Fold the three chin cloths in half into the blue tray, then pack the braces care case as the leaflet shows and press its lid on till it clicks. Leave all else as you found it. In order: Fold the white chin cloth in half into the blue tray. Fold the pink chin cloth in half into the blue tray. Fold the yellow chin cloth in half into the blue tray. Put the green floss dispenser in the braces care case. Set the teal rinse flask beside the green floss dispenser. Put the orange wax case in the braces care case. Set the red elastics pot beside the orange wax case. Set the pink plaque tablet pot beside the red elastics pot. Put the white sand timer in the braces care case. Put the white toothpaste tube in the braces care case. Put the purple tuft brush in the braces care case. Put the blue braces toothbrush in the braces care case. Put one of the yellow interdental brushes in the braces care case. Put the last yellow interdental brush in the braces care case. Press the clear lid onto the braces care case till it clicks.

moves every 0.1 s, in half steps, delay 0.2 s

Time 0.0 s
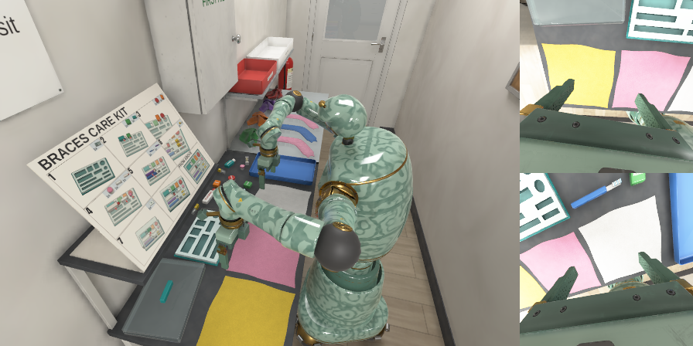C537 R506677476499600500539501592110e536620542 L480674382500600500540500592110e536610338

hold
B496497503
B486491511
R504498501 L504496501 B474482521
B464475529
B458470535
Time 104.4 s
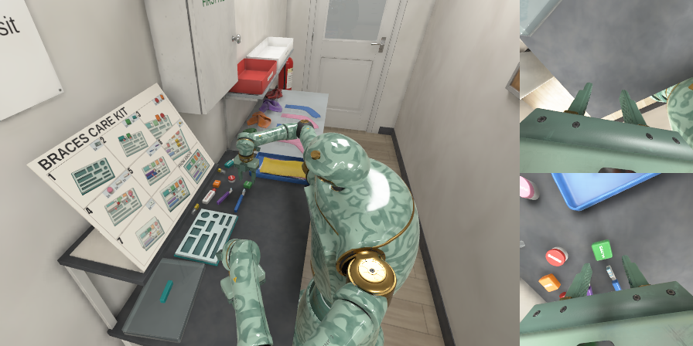C537 R483710515500600500592500461055e551654540 L488693354500600500586499552050e508653285

R501508506
R503508505500498500500
R503508505
R501508504
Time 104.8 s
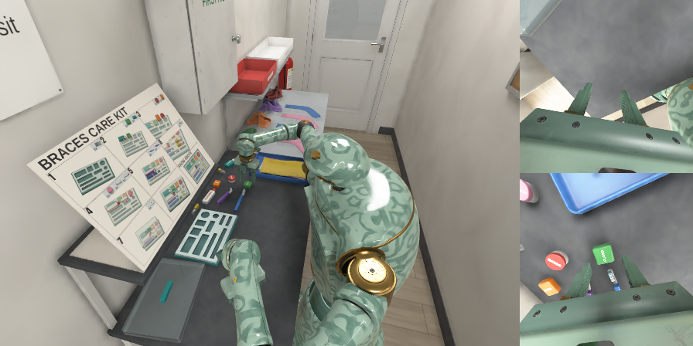C537 R483712516500600500592500462055e552654540 L488693354500600500586499552050e508653285

R501510504
R500510502
R500510502
R500510502
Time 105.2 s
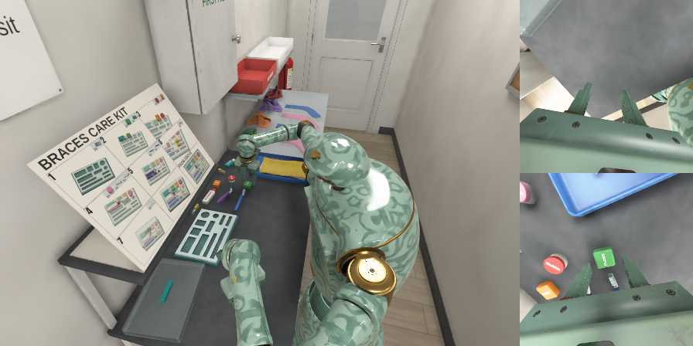C537 R483714517500600500593500462055e552654540 L488693354500600500586499552050e508653285

R502510502
R502510502
R502510500
R500508500
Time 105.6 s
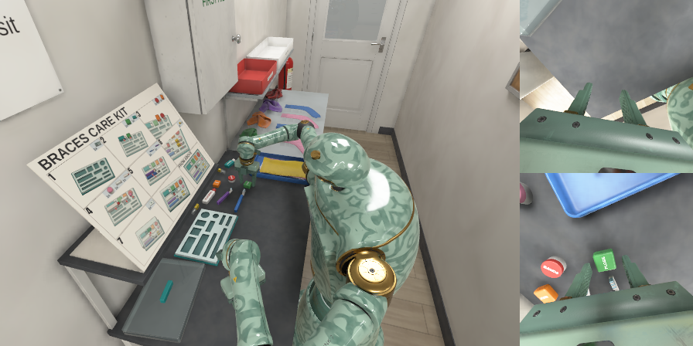C537 R483717517500600500593500462055e552654540 L488693354500600500586499552050e508653285

R500504500
hold
hold
R502498500500500500497
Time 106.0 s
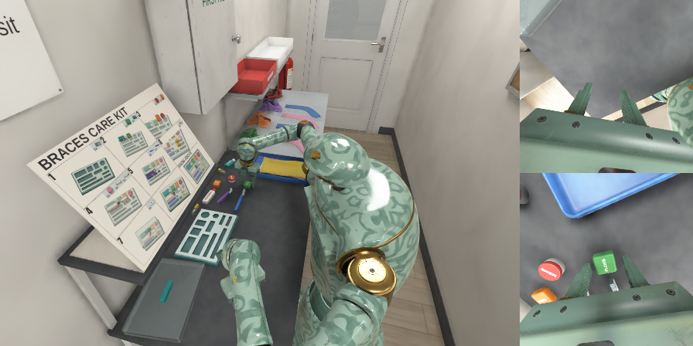C537 R483718517500600500593500462055e552654540 L488693354500600500586499552050e508653285

hold
R500500500500500502497
R500500500
R502498500500500500497
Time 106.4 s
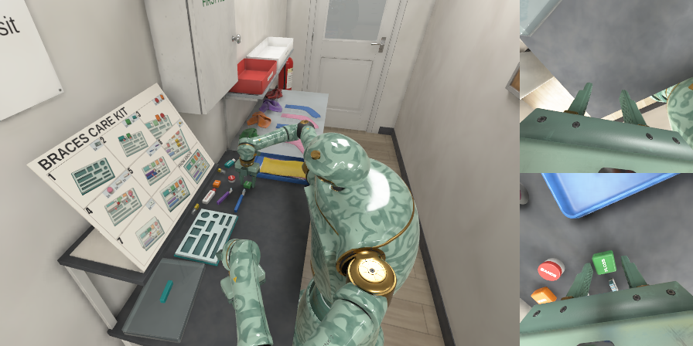C537 R483718517500600500593500462049e552654540 L488693354500600500586499552050e508653285

hold
R500500500500500500497
hold
R500500500500500500497
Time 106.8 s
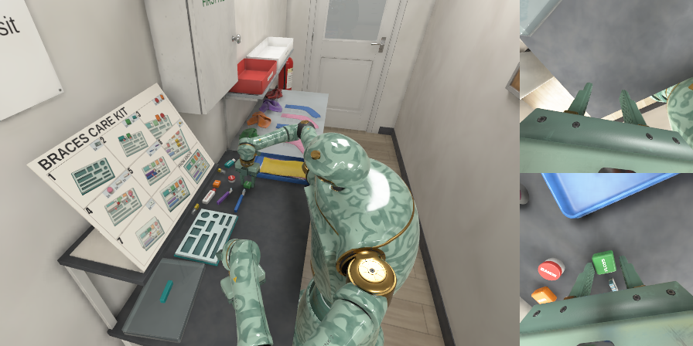C537 R483718517500600500593500462043e552654540 L488693354500600500586499552050e508653285

hold
R502498500500500500497
hold
R502498500500500500497
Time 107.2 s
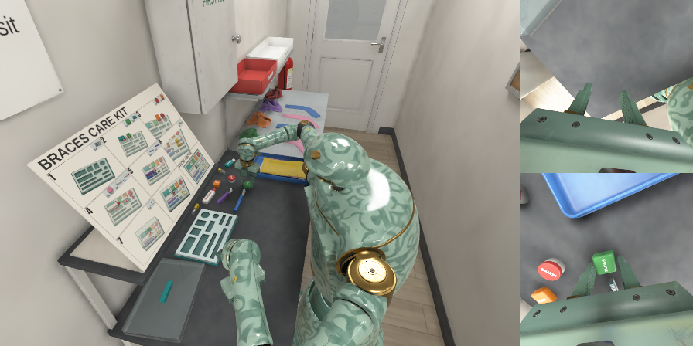C537 R483718517500600500593500462037e552654540 L488693354500600500586499552050e508653285

hold
R500500500500500500497
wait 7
R500486498
R497470495
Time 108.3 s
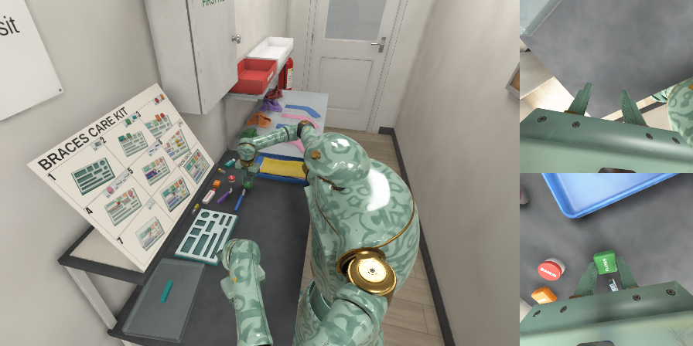C537 R483718517500600500593500462035e552654540 L488693354500600500586499552050e508653285

R494462491500498500500
R493462485
R489476478500496500500
R486490472500496500500
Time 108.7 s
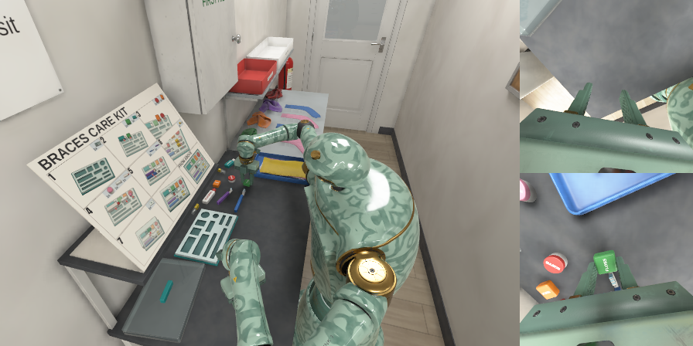C537 R482712516500600500593500463035e550653540 L488693354500600500586500552050e508653285

R481498467500496500500
R477498462500496500500
R476498456500496500500
R473498453500496500500
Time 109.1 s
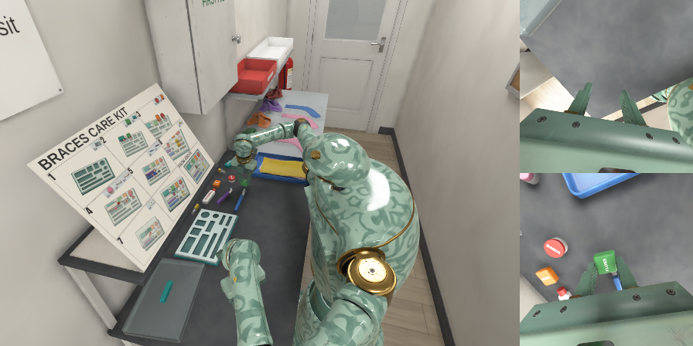C537 R478710508500600500594500466035e543650539 L488693354500600500586500552050e508653285

R470498449498494500500
R467496444e439470485
R464496438500496500500
R459496435500496500500
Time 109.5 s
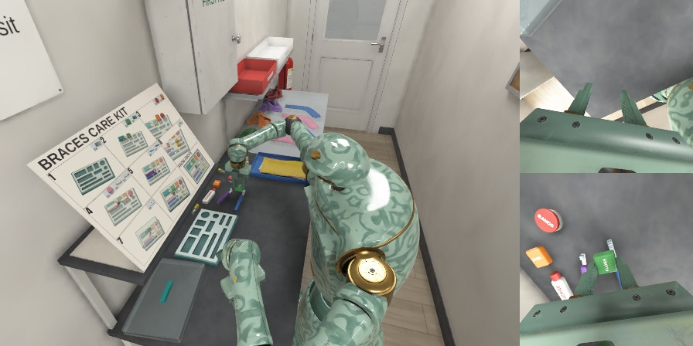C537 R472710498500600500595500469035e531645536 L488693354500600500586500552050e508653285

R457500427500496500500
R455498424498496502500
R455498426498496502500
R458498431500496500500
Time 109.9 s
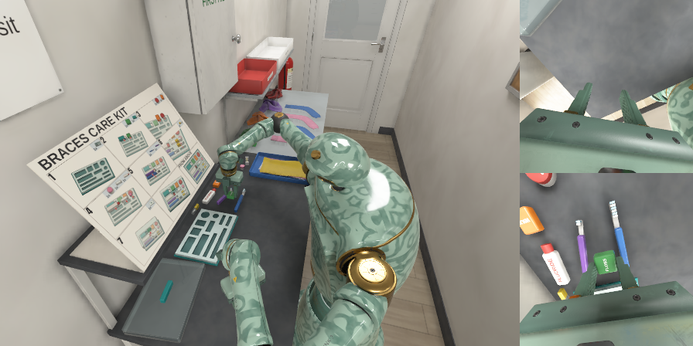C537 R463709483500600500596500472035e514639529 L488693354500600500586500552050e508653285

R467498444500496500500
R477498460
R487498480
hold
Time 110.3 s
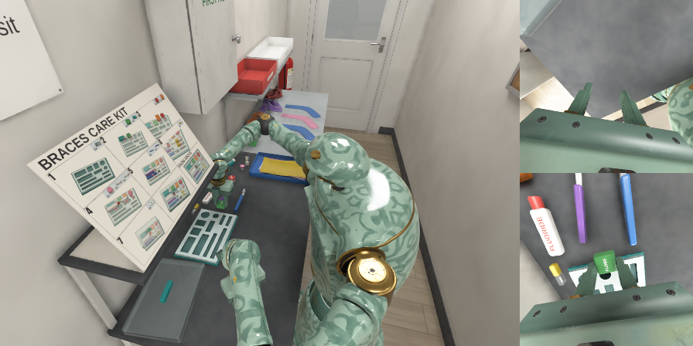C537 R454709470500600500597500474035e503638520 L488693354500600500586500552050e508653285

hold
hold
hold
Re501522504
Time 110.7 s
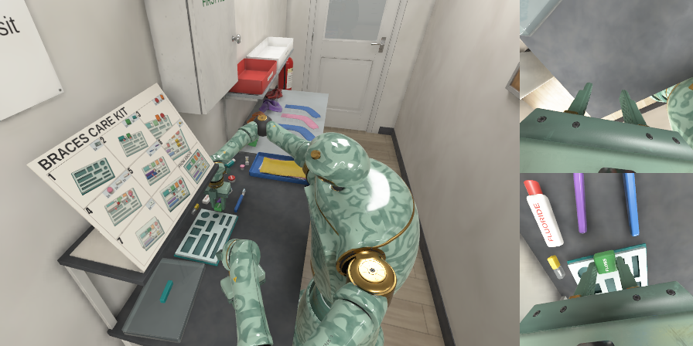C537 R453709468500600500597500474035e502638519 L488693354500600500586500552050e508653285

Re504542509
R500500500e501546506
Re503544505
Re503542503
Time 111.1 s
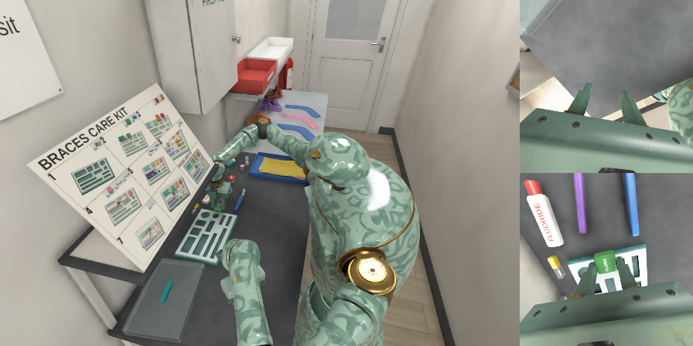C537 R453709468500600500597500474035e502644521 L488693354500600500586499552050e508653285

Re502540502
Re502538500
hold
hold
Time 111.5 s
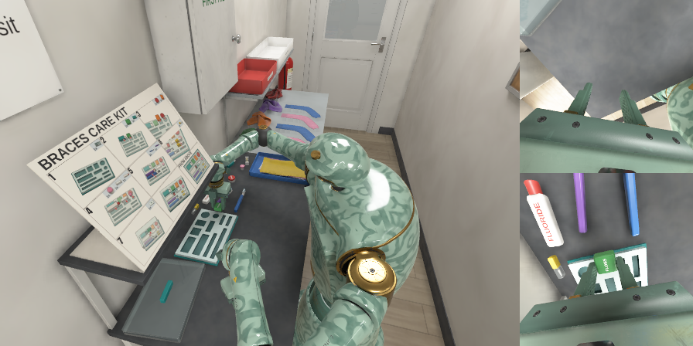C537 R453709468500600500597500474035e503653521 L488693354500600500586499552050e508653285

hold
R496498493
R490498484
R482500475
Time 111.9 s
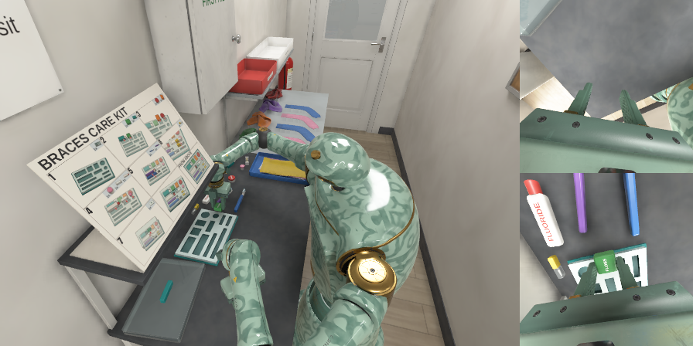C537 R453709467500600500597500474035e503654520 L488693354500600500586500552050e508653285

R479500470500498502500
R474498465
R473498459e468510464
R470500457
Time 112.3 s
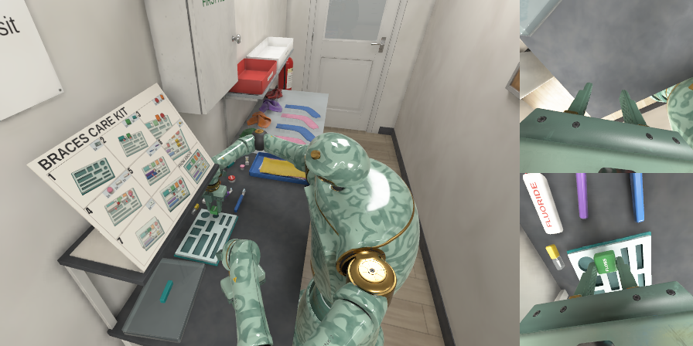C537 R448709461500600500597500475035e497654515 L488693354500600500586500552050e508653285

R471500459
R471500461
R471500461
R471500459
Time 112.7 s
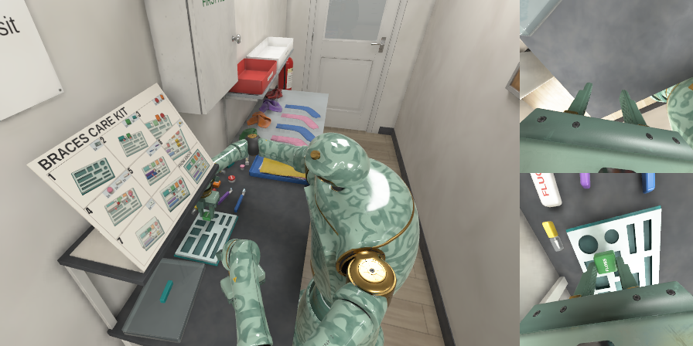C537 R442710452500600500597500475035e490655506 L488693354500600500586500552050e508653285

R473502459
R474504465
R477504468
R482504475
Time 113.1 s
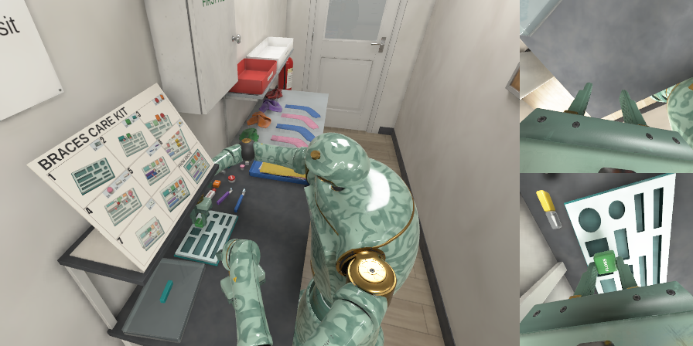C537 R435710444500600500597500475035e485656497 L488693354500600500586500552050e508653285

R488506482
hold
R500500498
hold
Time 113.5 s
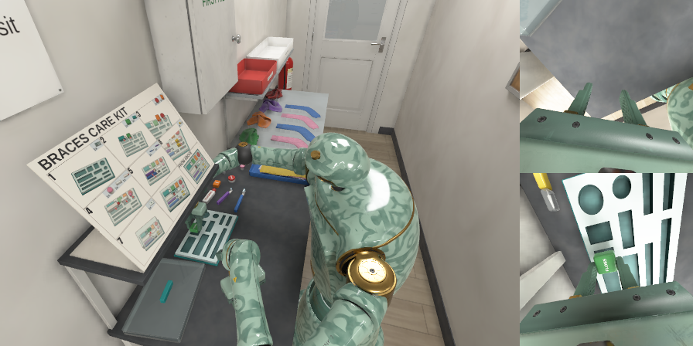C537 R432712440500600500597500475035e482656493 L488693354500600500586499552050e508653285

hold
R500502502
R501506504
R503508503
R502508502
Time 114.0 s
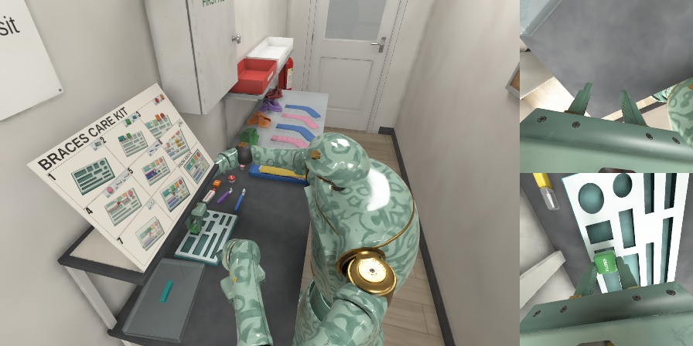C537 R432712440500600500597500475035e483657493 L488693354500600500586499552050e508653285

R502508500
R500506500
R500504500
R502504500
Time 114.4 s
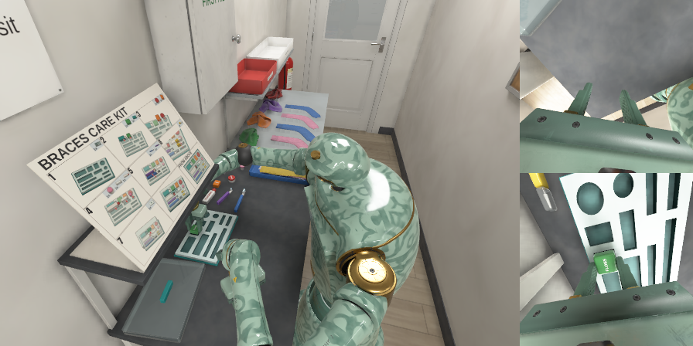C537 R432714440500600500597500475035e483658493 L488693354500600500586499552050e508653285

R502506500
R500506502
R500506502
R502506502
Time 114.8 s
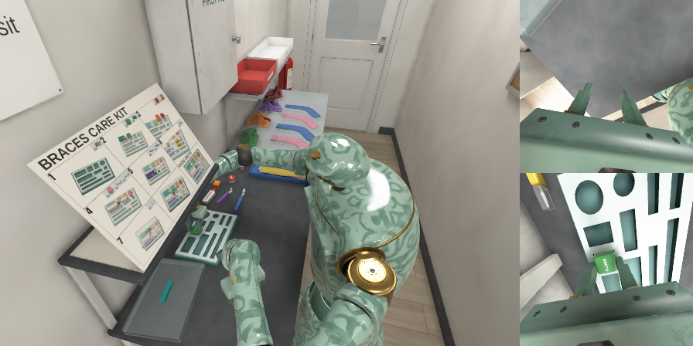C537 R432716440500600500597500475035e483658493 L488693354500600500586499552050e508653285

R502504502
R500504502
R500506502
R502498500
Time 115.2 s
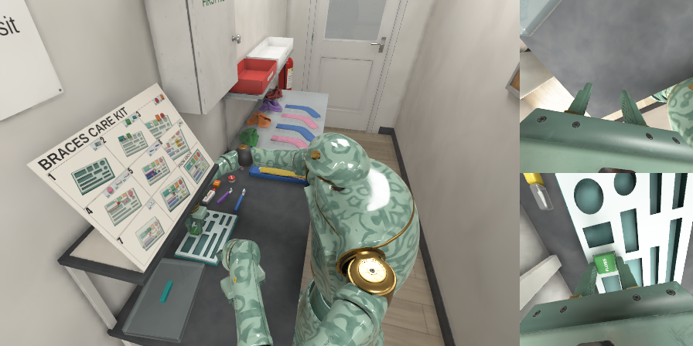C537 R432717440500600500597500475035e483659493 L488693354500600500586499552050e508653285

hold
hold
hold
hold
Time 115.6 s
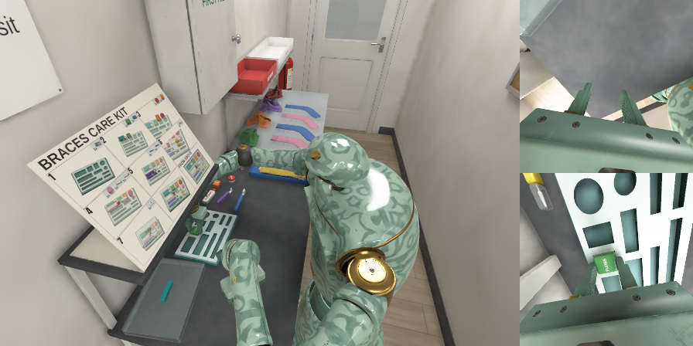C537 R433717440500600500597500475035e483659493 L488693354500600500586499552050e508653285

R500498502
R500498502500500500509
hold
hold
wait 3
